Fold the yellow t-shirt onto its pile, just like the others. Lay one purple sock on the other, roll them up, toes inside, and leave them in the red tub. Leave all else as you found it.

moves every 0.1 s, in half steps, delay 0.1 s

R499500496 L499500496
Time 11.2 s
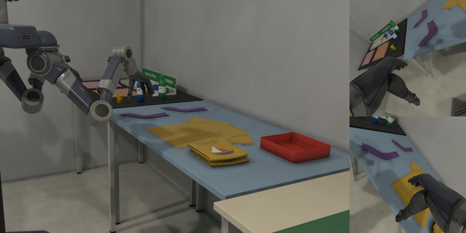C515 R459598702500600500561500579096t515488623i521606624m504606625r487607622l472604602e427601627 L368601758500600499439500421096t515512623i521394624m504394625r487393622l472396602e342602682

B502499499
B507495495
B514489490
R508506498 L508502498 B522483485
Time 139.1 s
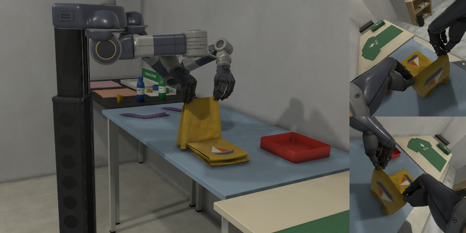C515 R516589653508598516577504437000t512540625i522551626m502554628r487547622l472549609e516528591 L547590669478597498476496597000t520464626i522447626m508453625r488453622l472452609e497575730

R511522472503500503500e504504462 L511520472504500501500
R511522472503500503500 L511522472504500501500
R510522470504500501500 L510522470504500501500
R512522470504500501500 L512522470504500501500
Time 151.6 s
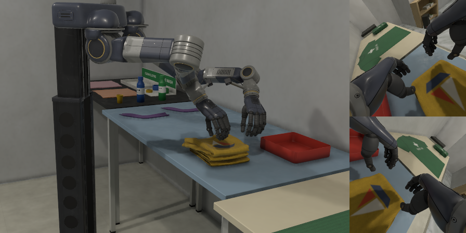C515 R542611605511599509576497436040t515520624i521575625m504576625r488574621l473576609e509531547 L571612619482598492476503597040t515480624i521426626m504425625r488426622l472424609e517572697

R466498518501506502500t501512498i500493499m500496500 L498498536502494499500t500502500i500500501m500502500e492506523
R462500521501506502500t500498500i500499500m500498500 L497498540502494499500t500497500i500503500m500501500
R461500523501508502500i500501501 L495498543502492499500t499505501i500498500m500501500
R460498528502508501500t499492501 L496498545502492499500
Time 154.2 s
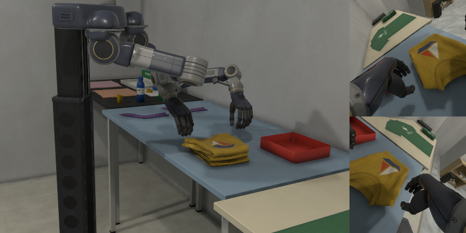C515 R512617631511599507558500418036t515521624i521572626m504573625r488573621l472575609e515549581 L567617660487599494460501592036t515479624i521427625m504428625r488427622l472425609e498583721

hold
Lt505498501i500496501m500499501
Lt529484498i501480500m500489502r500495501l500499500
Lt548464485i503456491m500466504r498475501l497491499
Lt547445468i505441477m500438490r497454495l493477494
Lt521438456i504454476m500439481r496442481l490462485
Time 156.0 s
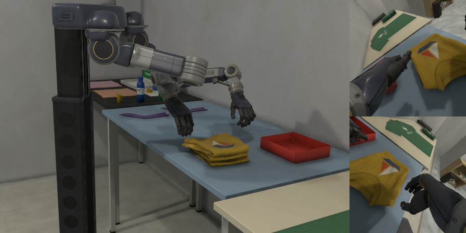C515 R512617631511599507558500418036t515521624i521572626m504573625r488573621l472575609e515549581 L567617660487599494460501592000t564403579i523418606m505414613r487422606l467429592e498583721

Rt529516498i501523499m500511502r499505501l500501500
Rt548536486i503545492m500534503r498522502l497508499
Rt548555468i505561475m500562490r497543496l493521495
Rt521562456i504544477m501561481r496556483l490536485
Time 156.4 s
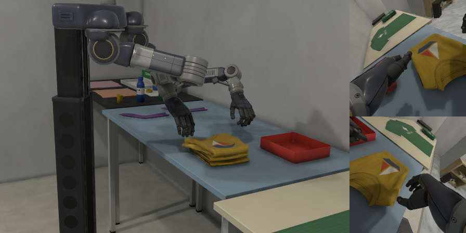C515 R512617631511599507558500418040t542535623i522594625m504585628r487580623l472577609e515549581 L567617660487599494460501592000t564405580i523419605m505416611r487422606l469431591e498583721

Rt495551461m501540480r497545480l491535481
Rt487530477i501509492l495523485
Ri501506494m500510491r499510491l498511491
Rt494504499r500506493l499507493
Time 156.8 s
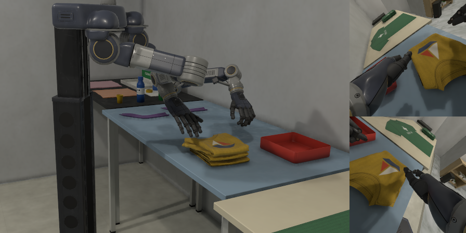C515 R512617631511599507558500418027t562600576i526639602m504646609r483638605l461616592e515549581 L567617660487599494460501592000t564405580i523419605m505416611r487422606l468431591e498583721

R494498500m500505494r500505494 L498498499502496499500
R490498501500496500500t497501500i500501499 L496498501501492498500
R485500500500494500500m500501499 L494498500499490498500
R484500500500492500500 L494498500500490500500
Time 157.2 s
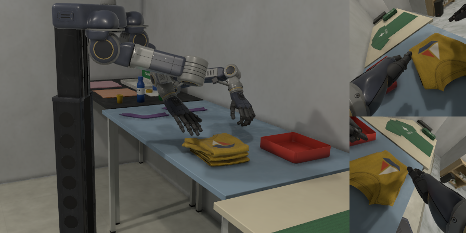C515 R511616631511599508558500419029t556604575i527643597m504652602r483644598l460623585e515549581 L567616660488599494458500591000t564405580i523419605m505416611r487422606l468431591e497583721

R484500500500490500500 L494500500500488500500
R482500501500488500500 L496500499502486499500
R480500502499488502500 L494500500501484498500
R477500500499486502500 L494500500501482498500
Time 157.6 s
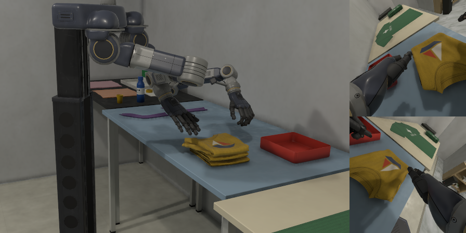C515 R507617631510599508564500424029t555604574i527644597m504653602r483644598l460623585e515550582 L566617660489599493449500586000t564405580i523419605m505416611r487422606l468431591e494585721

R475500501498484501500 L494500500502480499500
R477500500498484501500e502492508 L491500498502480499500
R477500500499484502500e504488505 L492500500501480498500
R475502501499482502500 L494500500501478498500
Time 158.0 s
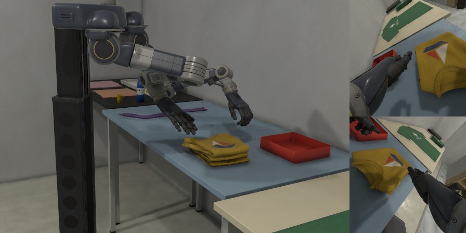C515 R503617632508599508573499432029t555604574i527644597m504653602r483644598l460623585e515549583 L565617660491599493437500578000t564405580i523419605m505416611r487422606l468431591e490588721

R475502501498480501500 L493500498501476498500
R475502499498480501500 L491502498501476498500
R477502498498480501500 L491502498501474498500
R479502498499478502500 L491502498502474499500e486512494
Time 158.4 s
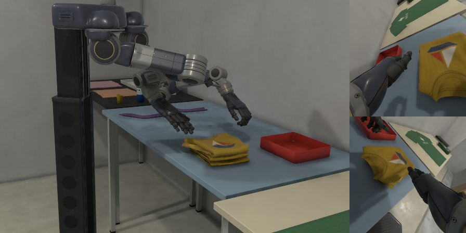C515 R497617632506600507582499443029t555604574i527644597m504653602r483644598l460623585e515548585 L564617660494599492424501565000t564405580i523419605m505416611r487422606l468431591e485592719

R481502497499478502500 L491504498502474499500e488510493
R482504495498478501500 L493504498504472499500
R484504494498476501500 L493504496504472499500
R483504492498476501500e504482499 L492504494504472499500
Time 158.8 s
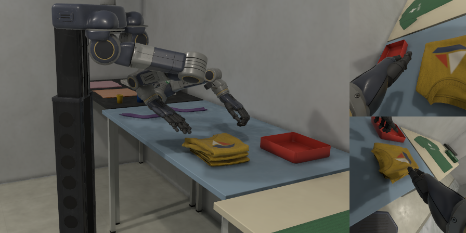C515 R493618632504600507591500458029t555604574i527644597m504653602r483644598l460623585e515547586 L563618660496600492412500547000t564405580i523419605m505416611r487422606l468431591e481595717

R485504490498476501500e504478499 L492504494504472499500
R487504489496474501500 L492504494503472497500
R489504489496472501500 L493504496504470499500
R489506489496472501500 L494504493504470499500
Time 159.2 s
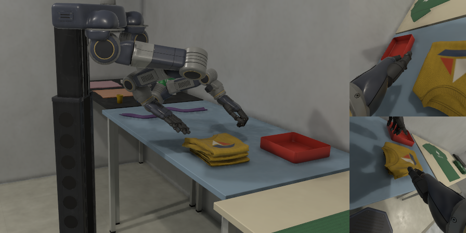C515 R490619630502600505597500477029t555604574i527644597m504653602r483644598l460623585e516543586 L562620659499600494404501526000t564405580i523419605m505416611r487422606l468431591e478598713

R489508489496474501500 L494504493504470499500
R489508491498474501500e501480498 L494506493504470501500
R491508490498474499500e502486493 L494508493504472501500
R492510492498476499500e502502479 L495508495504474499500
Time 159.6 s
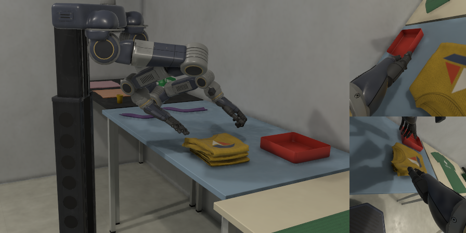C515 R488621627500600503600500498029t555604574i527644597m504653602r483644598l460623585e517540585 L561621658500600497400500503000t564405580i523419605m505416611r487422606l468431591e479600708

R493512491498478501500e499506473 L495508495504476499500
R493512491498480501500e499504475 L494508493504478501500
R495512495498482501500e500504477 L495508495502480501500
R497512497500484500500e498504478 L497508497502482499500
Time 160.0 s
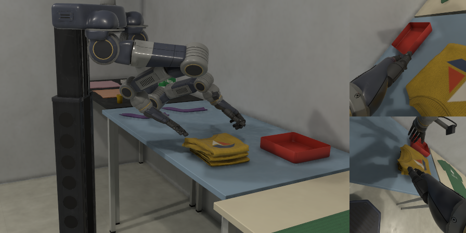C515 R487624626500600501599500516029t555604574i527644597m504653602r483644598l460623585e517540581 L560623657500600499401500483000t564405580i523419605m505416611r487422606l468431591e481600705

R498512499500486500500e499502482 L495512497502484499500
R498514499499488498500 L495514497500486500500
R498518499499490498500 L495516497500488500500
R498522501500490500500e497510490 L496520499500490500500
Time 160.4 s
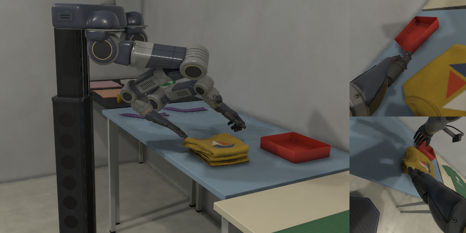C515 R487627625500600500596500527029t555604574i527644597m504653602r483644598l460623585e516542578 L559626657500600500404501471000t564405580i523419605m505416611r487422606l468431591e482600703

R498522501500492500500e497518480 L496524499500492500500
R498522499500494500500e495520483 L496524499500492500500
R498520499500494500500e496514487 L496522499500494500500
R498518501e498510494 L498518499500496500500
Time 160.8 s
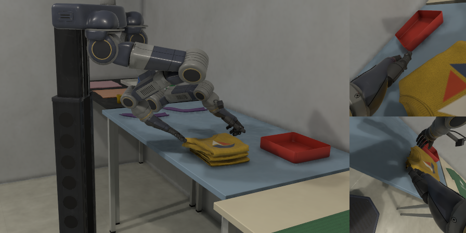C515 R487632625500600500594500533029t555604574i527644597m504653602r483644598l460623585e516545575 L559631657500600500407500464000t564405580i523419605m505416611r487422606l468431591e480601702

R498512501502498499500 L498512499500496500500
R498504501
R500500500500500500500 L498500501
hold
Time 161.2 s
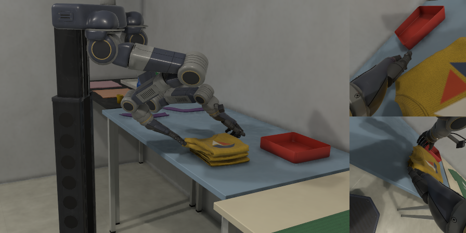C515 R487635625500600500593499536029t555604574i527644597m504653602r483644598l460623585e515547575 L559634656500600500408500461000t564405580i523419605m505416611r487422606l468431591e480601701

hold
R498502501 L496498499
R501504502 L493498498
R502506501 L493500496
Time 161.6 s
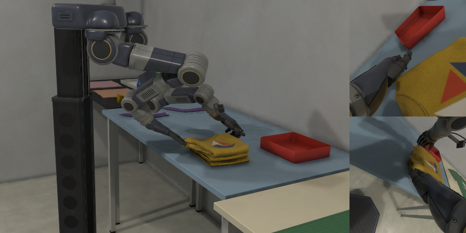C515 R487635625500600500594500535029t555604574i527644597m504653602r483644598l460623585e515547575 L559634656500600500408500461000t564405580i523419605m505416611r487422606l468431591e480601701

R503506503 L490500494
R505504503 L488500493
R505500505 L488500493
R508500506 L486500494
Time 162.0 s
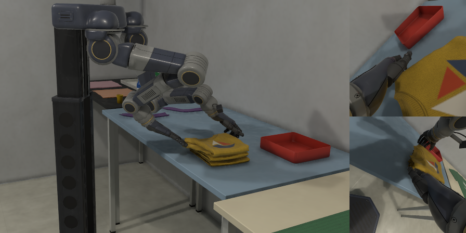C515 R488636626500600500593500536029t555604574i527644597m504653602r483644598l460623585e515547574 L557634655500600500408500461000t564405580i523419605m505416611r487422606l468431591e479602700

R510500506e498500486 L486498494
R510498506e495506476 L488498493
R510498506e497504480 L486498494
R510498507e499500488 L486498494
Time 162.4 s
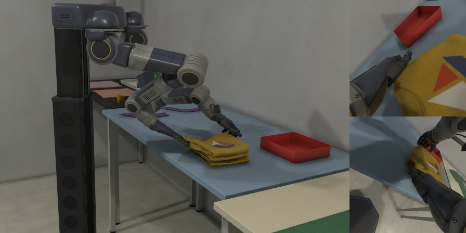C515 R490636627500600500594500535029t555604574i527644597m504653602r483644598l460623585e515547572 L554634654500600500408500461000t564405580i523419605m505416611r487422606l468431591e477602700

R512498507e500494494 L488498495
R512498505m500501499 L488498495
R510498506 L488500495m500501500
R510498506m501503496 L490500494
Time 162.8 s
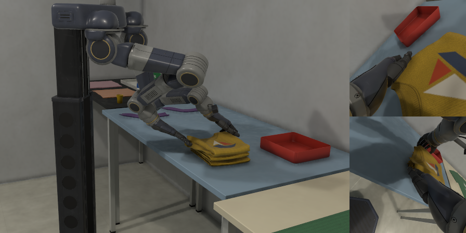C515 R493636629500600500593500536028t555604574i527644597m504651605r483644598l460623585e515547570 L552634653500600500408500461000t564405580i523419605m505413611r487422606l468431591e476603699

R510498506m501506493 L490502494m500506500
Rm502508491 Lm500508499
Rm502511488 Lm500510499
Rm503512487 Lm501512498
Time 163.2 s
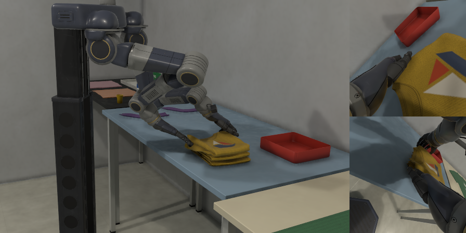C515 R494636629500600500594500535026t555604574i527644597m503647609r483644598l460623585e515547570 L551634653501600500408501461000t564405580i523419605m504409612r487422606l468431591e475603699

Rm503512486 Lm501513498
Rm504512485 Lm501514498
R505500503m504508488 Lm500514497
L495500497m500506499
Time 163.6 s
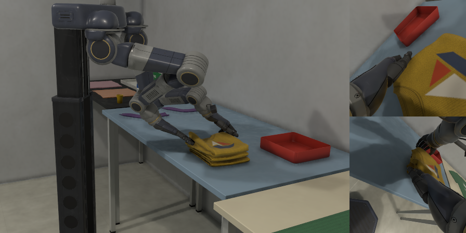C515 R495636630501600500594499535032t555604574i527644597m505658597r483644598l460623585e515547570 L551634652500600500408500461000t564405580i523419605m505420610r487422606l468431591e475603699

Rm501501497
Rm500501497 Lm500501500
Rm499500498 Lm500499500
Rm499500497 Lm500497501
R496500499m499500497 L501500502m500496501
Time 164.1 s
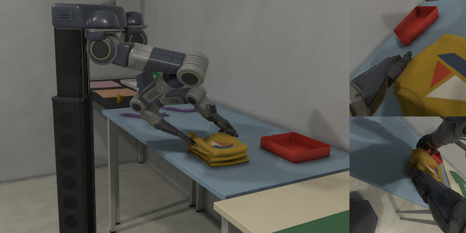C515 R495636630500600500594499535031t555604574i527644597m506657598r483644598l460623585e515546570 L551634652500600500408500461000t564405580i523419605m505423610r487422606l468431591e475603699

R491500498m499499499 L504498507m500495501
R487498497m499498503 L507496510m500496501
R481498499 L510496514
R477500498 L513498517
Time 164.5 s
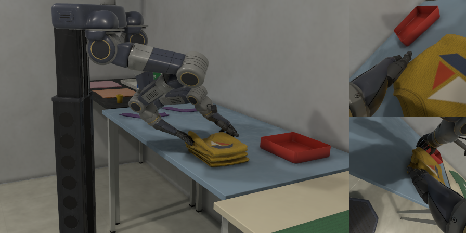C515 R493636629500600500594500535031t555604574i527644597m505657596r483644598l460623585e515547571 L552634653500600500408500461000t564405580i523419605m505417611r487422606l468431591e475603699

R474500495m500498504e499510511 L518498520m500499500e511494511
R471498494m500498503 L520496521
R472498495 L518496520
R478496496 L511494518
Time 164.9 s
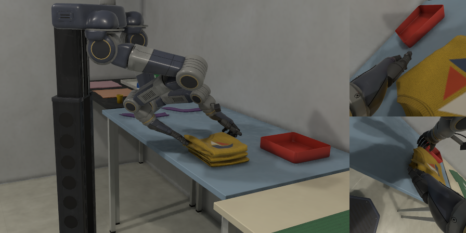C515 R488635628500600500594500535030t555604574i527644597m505654601r483644598l460623585e514550573 L556634657500600500408500461000t564405580i523419605m505416611r487422606l468431591e477602701

R487494497 L506490515
R494490500 L505484511
R498482501 L505478509
R499476502 L503472510
